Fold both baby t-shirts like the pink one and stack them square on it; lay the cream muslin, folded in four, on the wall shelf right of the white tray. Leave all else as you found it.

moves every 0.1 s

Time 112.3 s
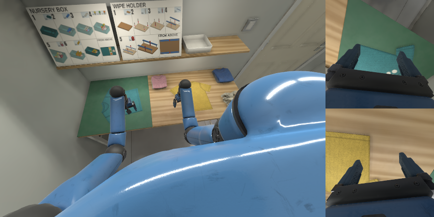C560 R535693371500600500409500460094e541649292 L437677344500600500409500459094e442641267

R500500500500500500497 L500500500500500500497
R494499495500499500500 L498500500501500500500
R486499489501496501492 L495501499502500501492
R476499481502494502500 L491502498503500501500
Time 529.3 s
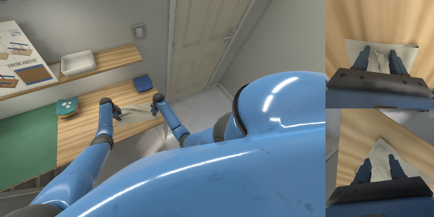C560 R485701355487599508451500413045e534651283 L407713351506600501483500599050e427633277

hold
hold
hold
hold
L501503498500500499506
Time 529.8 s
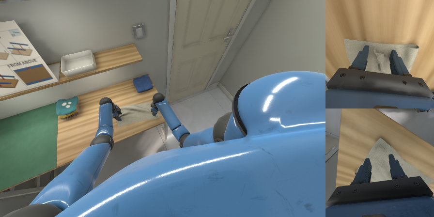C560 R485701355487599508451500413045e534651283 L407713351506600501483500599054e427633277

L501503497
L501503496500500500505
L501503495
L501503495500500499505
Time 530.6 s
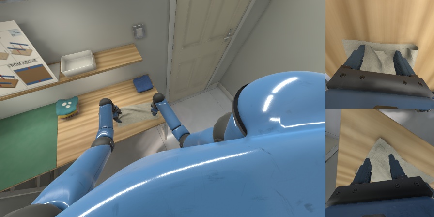C560 R485701355487599508451500413045e534651283 L407713349506600501483500599074e428635275

L501504495
L501504495500500499505
L501504495
L501504495500500499506
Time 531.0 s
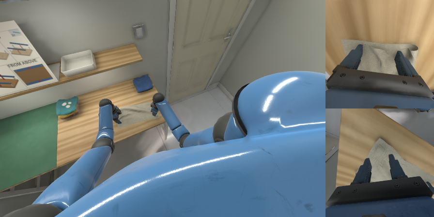C560 R485701355487599508451500413045e534651283 L407713348507600501483500599083e428636274

L501504494
L501504494500500500505
L501504495
L502504496
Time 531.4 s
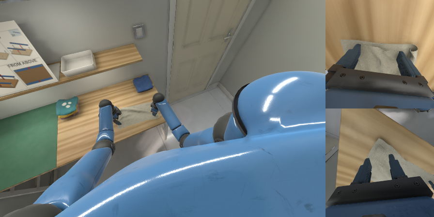C560 R485701355487599508451500413045e534651283 L408713347507600501483500599093e428637272

L501504495
L501503496
hold
L501504498
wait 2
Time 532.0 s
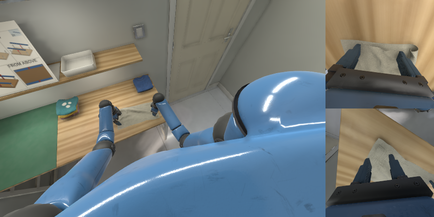C560 R485701355487599508451500413045e534651283 L408713346507600501483500599093e429638271

L500498499500500500494
L500496498500500500490
L500491498500499499490
L499487498500499499480
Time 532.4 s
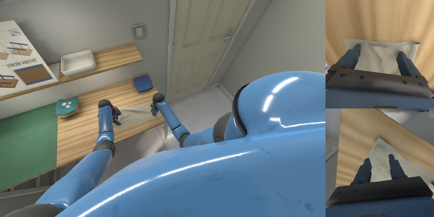C560 R485701355487599508451500413045e534651282 L408710345507600501483500598086e429638270

L499485499
L499485499500501500487
L499488499
L499493500
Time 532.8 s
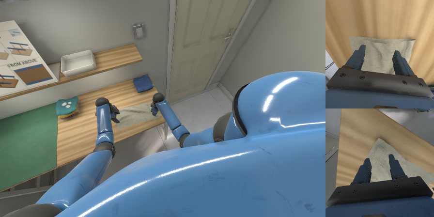C560 R485701355487599508451500413045e534651283 L407705345507600501483500599070e429639269

L500497500
hold
hold
hold
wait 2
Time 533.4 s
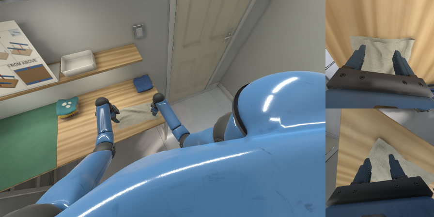C560 R485701355487599508451500413045e534651283 L407704345507600501483500599070e429639269

R493498498500499501497 L499499501501499499496
R484496495501497503500 L499498501501498497488
R477495493502494505500 L498497501501497494500
R472495492502493506500 L498497502502497492480
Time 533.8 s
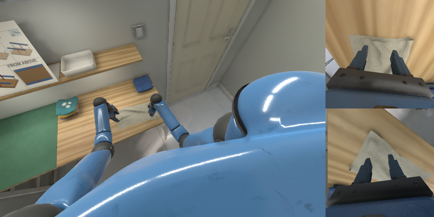C560 R477700353481598509457500410042e533651282 L407704345514599503480500598052e428639269

R469495492502493506492 L497497503502497492500
R468495492503492507487 L498497503502497493492
R469496491502492507500 L498498502502497493500
R470497492502493506495 L498499502502497492493
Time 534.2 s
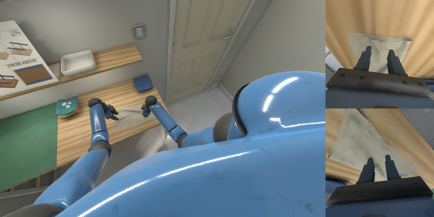C560 R463698349471595509468499405025e531650282 L406703346525597507476500597036e424637270

R469498492502493507500 L498499502502497492500
R469499492502492507497 L499499502502497493495
R469500493502493506500 L498500502502497494500
R468500493501494505497 L498501503502497494494
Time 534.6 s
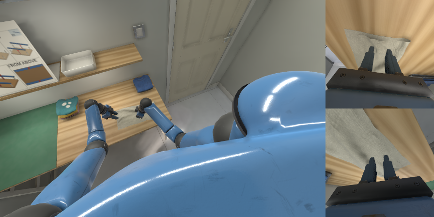C560 R449698346461592508478500402019e528650284 L405703348535593511471500596025e421636271

R466501493500494505500 L498501503502497494500
R466502494500493505497 L498500503502498495495
R465503494501493505500 L498501503502498495500
R466504494501494505497 L498502503502497495495
